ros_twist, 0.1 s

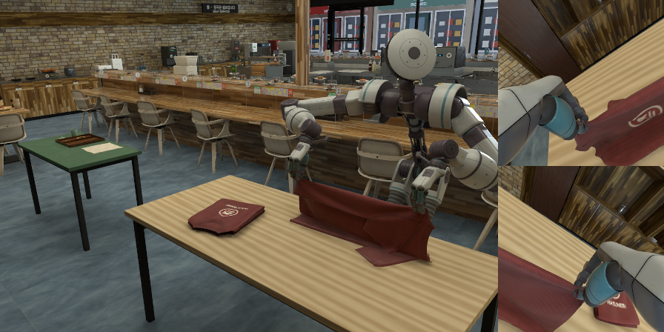R 621 -288 226, 6 0 -100, 100 -1 6, 0, tips 22 47 153, 29 64 155, 4 58 153. L 615 312 226, 6 0 -100, -100 1 -6, 0, tips 21 -46 154, 30 -64 155, 6 -62 154. Base. Camera 2153 931 909, -67 -68 -30, -71 71 -4

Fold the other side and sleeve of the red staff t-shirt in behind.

right_twist: {linear: {x: -0.084, y: 0.003, z: 0.066}, angular: {x: 0.00, y: 0.00, z: 0.00}}
right_gripper: {position: 0.001}
right_thumb: {thumb_x: 0.000, thumb_y: 0.000, thumb_z: 0.000}
right_index: {index_x: 0.000, index_y: 0.000, index_z: 0.000}
right_middle: {middle_x: 0.000, middle_y: 0.000, middle_z: 0.000}
left_twist: {linear: {x: -0.085, y: 0.003, z: 0.058}, angular: {x: 0.00, y: 0.00, z: 0.00}}
left_gripper: {position: 0.000}
left_thumb: {thumb_x: 0.000, thumb_y: 0.000, thumb_z: 0.000}
left_index: {index_x: 0.000, index_y: 0.000, index_z: 0.000}
left_middle: {middle_x: 0.000, middle_y: 0.000, middle_z: 0.000}
cmd_vel: {linear: {x: 0.000, y: 0.000}, angular: {z: 0.00}}
